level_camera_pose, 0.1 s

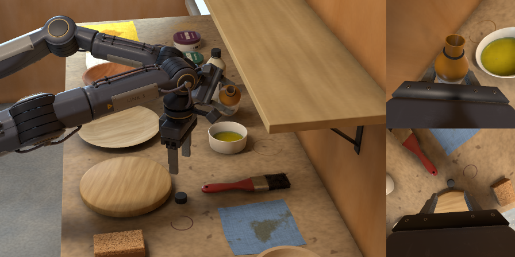R -36 854 1235, 0 100 0, -36 0 -93, 66. L 107 892 1589, 80 60 11, -39 64 -66, 61. Camera 975, 0 53 85, 100 1 0
R491714559500600500464500407066 L527723647580560511461564434061

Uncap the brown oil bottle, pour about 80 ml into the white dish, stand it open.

L526722649581558511470556423051
